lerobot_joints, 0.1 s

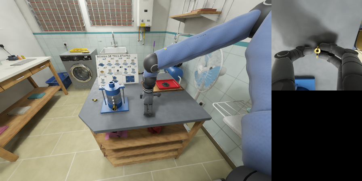R joints 126 39 -124 133 -65 13 8, 567 -186 2, 0 0 -100, -99 16 0, 15, tips 0 -21 159, 15 17 160, -15 17 160. Torso joints 495. Base. Head -12 36. Camera 141 -23 507, 80 -16 -58, -20 -98 0
{"j1.pos": 125.6, "j2.pos": 39.2, "j3.pos": -123.9, "j4.pos": 132.8, "j5.pos": -64.8, "j6.pos": 12.9, "j7.pos": 7.5, "grip.pos": 10, "thumb_x.pos": 0.0, "thumb_y.pos": -20.7, "thumb_z.pos": 158.6, "index_x.pos": 15.2, "index_y.pos": 16.8, "index_z.pos": 160.0, "middle_x.pos": -15.2, "middle_y.pos": 16.6, "middle_z.pos": 160.1, "t1.pos": 495.1, "forward.pos": 0.0, "left.pos": 0.0, "turn_left.pos": 0.0, "pan.pos": -11.5, "tilt.pos": 35.5}

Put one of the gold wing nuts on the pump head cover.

{"j1.pos": 125.6, "j2.pos": 39.2, "j3.pos": -123.9, "j4.pos": 132.9, "j5.pos": -64.8, "j6.pos": 12.9, "j7.pos": 7.5, "grip.pos": 5, "thumb_x.pos": 0.0, "thumb_y.pos": -16.7, "thumb_z.pos": 158.6, "index_x.pos": 15.2, "index_y.pos": 11.8, "index_z.pos": 160.1, "middle_x.pos": -15.2, "middle_y.pos": 11.6, "middle_z.pos": 160.2, "t1.pos": 495.1, "forward.pos": 0.0, "left.pos": 0.0, "turn_left.pos": 0.0, "pan.pos": -11.4, "tilt.pos": 35.5}
